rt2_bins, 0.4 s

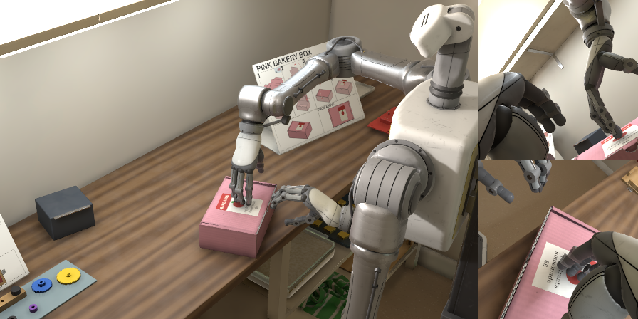R 508 -26 108, -4 -25 -97, -13 96 -24, 104, tips 9 -10 133, 25 113 135, 7 113 135, -11 113 131. L 373 60 127, 82 21 -54, -52 -14 -84, 49, tips 13 -18 134, 25 -83 135, 7 -84 135, -11 -84 132. Base. Camera -210 1238 1063, 44 -73 -52, -85 -53 2

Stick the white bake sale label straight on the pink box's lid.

0 128 128 123 128 128 128 0 128 128 128 128 128 128 128 128 128 128 128 128 126 129 128 128 129 128 134 128 128 128 128 128 128 128 128 128 128 128 128 128 128 128
